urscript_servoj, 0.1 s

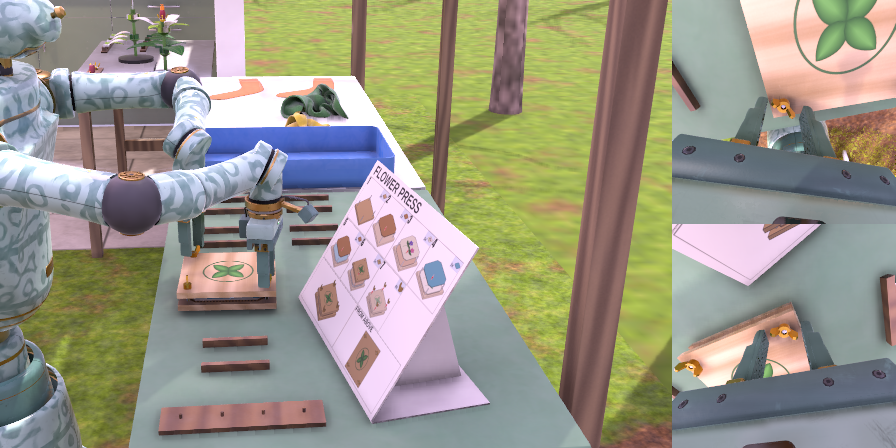R joints 99 31 -90 83 120 -105 -83, 585 -167 65, 1 1 -100, -20 -98 -1, 40. L joints 105 9 -98 99 121 -99 95, 443 -21 66, 0 1 -100, -43 -90 -1, 40. Torso joints 229. Base. Camera 563 -1607 735, 10 93 -37, 100 -10 2
servoj([1.7265, 0.5408, -1.5656, 1.4463, 2.0927, -1.8404, -1.4553]) # right
rq_move(163) # right
servoj([1.8392, 0.1580, -1.7154, 1.7338, 2.1170, -1.7242, 1.6553]) # left
rq_move(163) # left
set_torso([0.229])
set_base([0.000, 0.000, 0.0000])

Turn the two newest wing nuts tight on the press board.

servoj([1.6681, 0.5404, -1.4748, 1.4485, 2.0699, -1.9139, -1.9389]) # right
servoj([1.9189, 0.1417, -1.8015, 1.7285, 2.1422, -1.6098, 2.1205]) # left
